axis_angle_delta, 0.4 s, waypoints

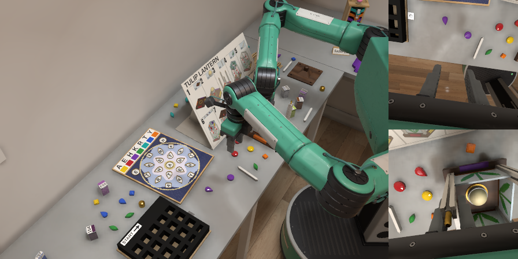R 485 -108 101, 0 0 -100, -61 -79 0, 17. L 606 155 262, 0 0 -100, -59 -81 0, 40. Base. Camera 719 954 1176, 1 -68 -73, -100 -1 -1

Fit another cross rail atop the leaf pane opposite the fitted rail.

right position: 0.0 0.1 0.4; rotation: 0.61 -0.76 0.23 0.1; gripper: 1.6
left position: 0.0 0.1 0.3; rotation: 0.00 0.06 -1.00 0.8
base: 0.0 0.0 0.0
